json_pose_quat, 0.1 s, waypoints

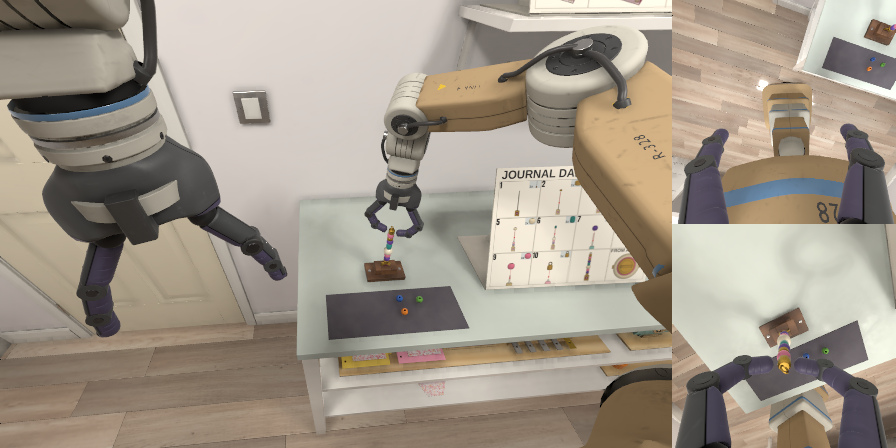R 478 -341 146, 0 0 -100, -73 -69 0, 21, tips 0 -19 130, 0 18 130. L 284 23 384, 0 0 -100, 0 -100 0, 126, tips 0 75 146, 0 -74 147. Base. Camera 96 -35 608, 68 -29 -67, -40 -92 0
{"right": {"position": [0.478, -0.341, 0.146], "rotation": [0.002, 0.918, -0.397, 0.002], "gripper": 0.021, "thumb": [0.000, -0.019, 0.130], "index": [0.000, 0.018, 0.130]}, "left": {"position": [0.284, 0.023, 0.384], "rotation": [0.001, -1.000, 0.000, 0.001], "gripper": 0.126, "thumb": [0.000, 0.075, 0.146], "index": [0.000, -0.074, 0.147]}, "base": [0.000, 0.000, 0.000]}

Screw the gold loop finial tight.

{"right": {"rotation": [0.000, 0.998, -0.062, 0.002], "gripper": 0.020, "index": [0.000, 0.017, 0.130]}}
